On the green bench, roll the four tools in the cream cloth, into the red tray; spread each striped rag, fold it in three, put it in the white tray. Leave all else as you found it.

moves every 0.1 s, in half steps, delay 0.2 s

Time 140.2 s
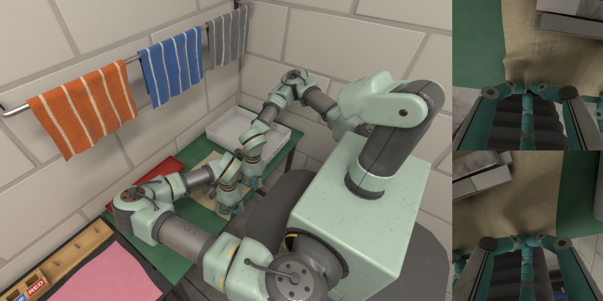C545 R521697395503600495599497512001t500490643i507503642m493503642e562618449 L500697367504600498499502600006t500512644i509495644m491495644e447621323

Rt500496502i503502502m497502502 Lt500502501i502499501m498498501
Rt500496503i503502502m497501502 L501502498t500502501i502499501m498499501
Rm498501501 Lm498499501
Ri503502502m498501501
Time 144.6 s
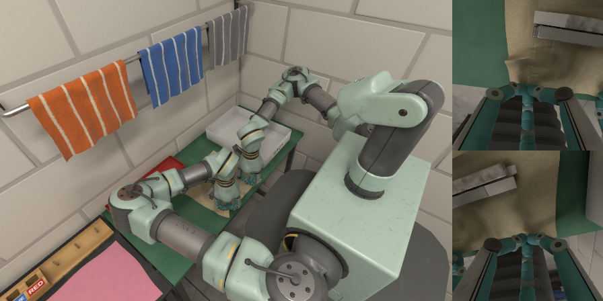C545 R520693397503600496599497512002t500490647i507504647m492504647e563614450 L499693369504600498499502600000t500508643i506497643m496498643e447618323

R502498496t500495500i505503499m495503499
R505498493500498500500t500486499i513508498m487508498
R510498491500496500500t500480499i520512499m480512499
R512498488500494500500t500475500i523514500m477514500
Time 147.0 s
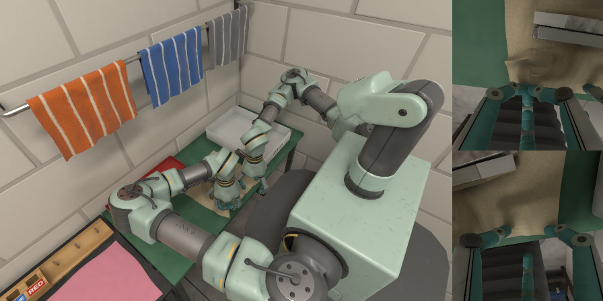C545 R523696394504600496599497517060t500462647i533519646m467519647e562617449 L499693369504600498499502600000t500508643i506497643m496498643e447618323

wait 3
Rm500499500
R501500498
R501502498
R503504499
hold
R503504499
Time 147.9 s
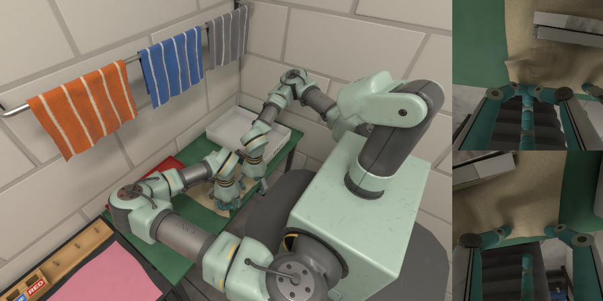C545 R523696394503600496599497517060t500462647i533519646m467519647e562617449 L499693369504600498499502600000t500508643i506497643m496498643e447618323

Rt500501500
R501504498t500506499i494496499m507497499
Rt500511497i487492497m514493496
R499504497t500519494i478487492m523487491
R499504497t500520493i477486490m523486489
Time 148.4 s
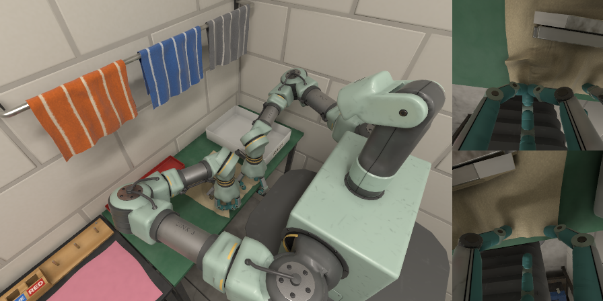C545 R523696394503600496599498517050t500467646i528516645m472516646e562617449 L499693369504600498499502600000t500508643i506497643m496498643e447618323

R499502497t500513496i487492495m513492495
R499500497t500504500i497498500m503498500
R498500499t500496503i505503504m495503505
Rt500490505i512507507m488507507
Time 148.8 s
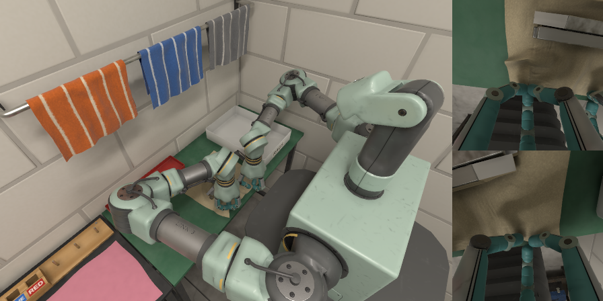C545 R522697394504600496599497517008t500484640i509505638m491505638e561618449 L499693369504600498499502600000t500508643i506497643m496498643e447618323

R496498498t500487505i515509507m485509507
Rt500490505i511506505m489507505
R496502498t500481504i497499503m505497501
Rt500486502i477488497m527484495
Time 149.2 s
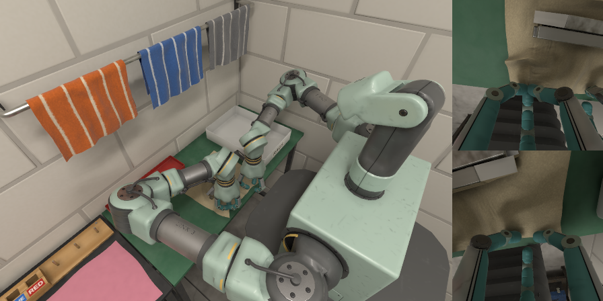C545 R522697394503600496599497517030t500479644i519510644m477513646e561617449 L499692369504600498499502600000t500508643i506497643m496498643e447618323

R496504498t500489502i484492499m520488497
Rt500500503i509506502m493504501
R498504499t500499503
R498504499t500504503i515510502m487509501
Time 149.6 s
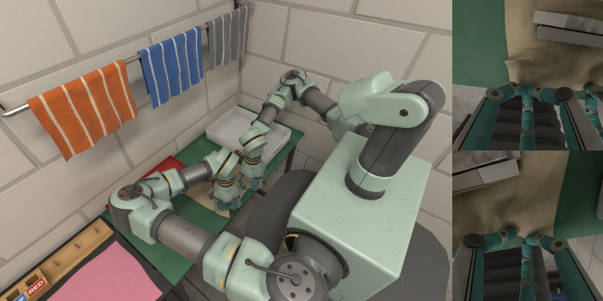C545 R521697394503600496599498517013t500472644i507503645m492503645e561617449 L499693369504600498499502600000t500508643i506497643m496498643e447618323

Rt500503502i511507501
Rt500501502i505504502m500501500
R503506499t500501500i497499500m505497499
R503504499t500505498i487493496m513492495
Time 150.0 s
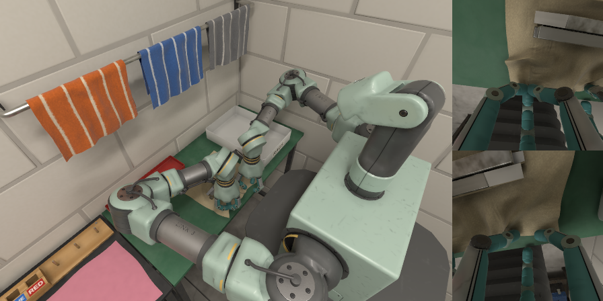C545 R520696394502600496599498517029t500479646i520511645m480512646e561617449 L498693369504600498499502600000t500508643i506497643m496498643e447618323

R500504500t500513493i479488489m521487488
Rt500519491i474485484m525485483
R499500497i482490488m518490488
R499500497t500509496i488494493m513494493
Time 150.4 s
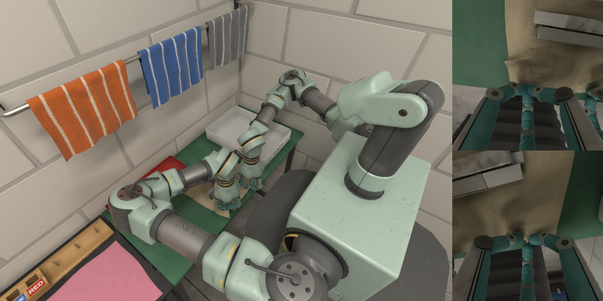C545 R520697394504600496599497517000t500488641i505502639m494502639e560618449 L498693369504600498499502600000t500508643i506497643m496498643e447618323

R499500497t500509496i488494493m512494493
R499502497t500511495i486492491m515493491
R496502498i485492490
Rt500514492i482490487m518491487
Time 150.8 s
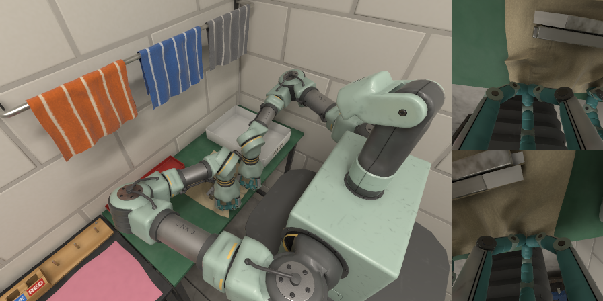C545 R520697394504600496599497517000t500489642i505502640m495502640e560618448 L499692369504600498499502600000t500508643i506497643m496498643e447618323

R496504498t500515492m519490487
Rt500518489i478488482m523488482
R496504498t500521487i475486478m526486478
Rt500521486i474485477m526485477
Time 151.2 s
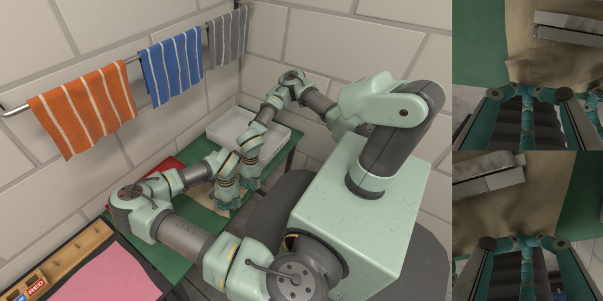C545 R519697394503600496599497517000t500490642i505503641m495502641e560618448 L499692369504600498499502600000t500508643i506497643m496498643e447618323

R496502498m527485476
Rt500521486i473485476
R499502497
hold
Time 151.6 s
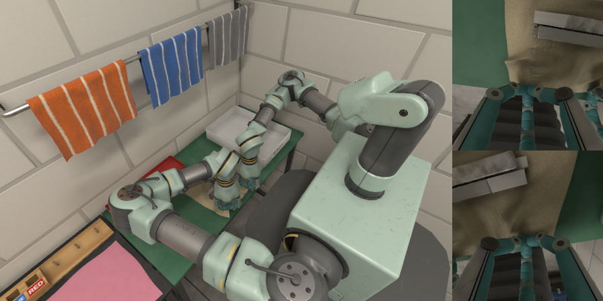C545 R519697394504600496599497517000t500492641i506502641m496501641e559618448 L499693369504600498499502600000t500508643i506497643m496498643e447618323

R501504498
hold
Ri472486475m527486476
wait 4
R501494498
R503490499
R503486499t500520487
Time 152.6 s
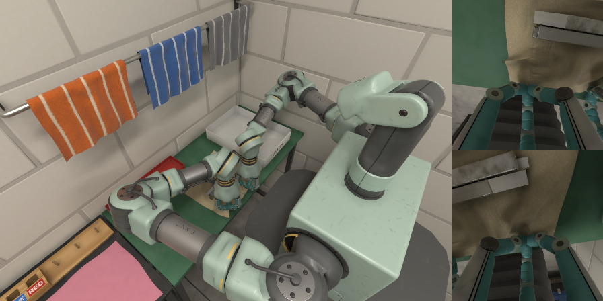C545 R519697394504600496599497517000t500492641i505501641m495501641e559618448 L499693369504600498499502600000t500508643i506497643m496498643e447618323

R503482499
R500480500
R500480500t500520486
R499480502i472485474m528486475
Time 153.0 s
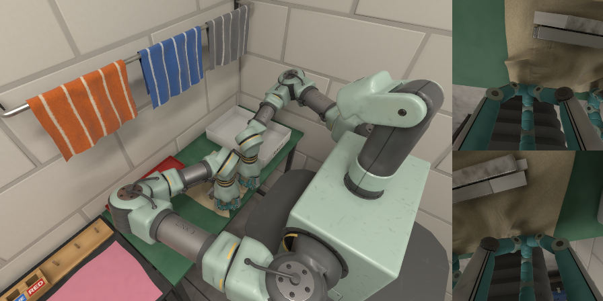C545 R519695395504600496599497517000t500492642i505501642m495501641e560616448 L499693369504600498499502600000t500508643i506497643m496498643e447618323

R501482503t500494505i504504505m496504506
Rt500496505i503503505m497504506
R501492498t500497504i502502504m498503504
Rt500502501i498500501m503500501
